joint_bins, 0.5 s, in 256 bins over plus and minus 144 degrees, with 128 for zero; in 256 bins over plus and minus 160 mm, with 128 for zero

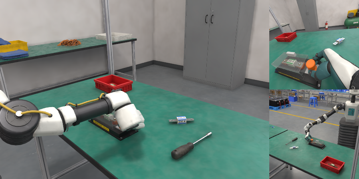R joints 19 49 65 95 -56 -4, 516 -466 46, 18 71 -68, 97 -25 0, 21, tips 18 28 124, 24 62 126, 7 66 124, -10 43 56, -22 42 51. Torso joints 351. Base. Camera -160 -979 513, 78 52 -35, 55 -84 -4

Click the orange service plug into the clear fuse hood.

128 128 128 128 128 128 157 127 116 128 128 143 127 128 149 128 128 126 134 128 127 132 128 128 128 128
